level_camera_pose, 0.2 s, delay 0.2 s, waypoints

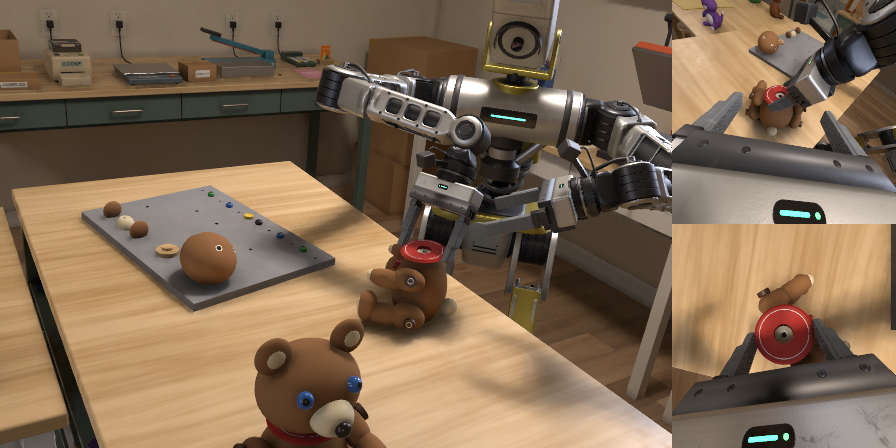R 194 499 1062, -30 87 -39, -78 1 62, 77. L 296 412 1023, -85 43 31, 34 0 94, 110. Base. Camera 625, 3 40 92, 100 -8 0
R548625516470587461422501562077 L574603506415543531534500594110 B500500500

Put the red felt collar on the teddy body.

R549624516469587461422500562067 L574603506415544531533499594110
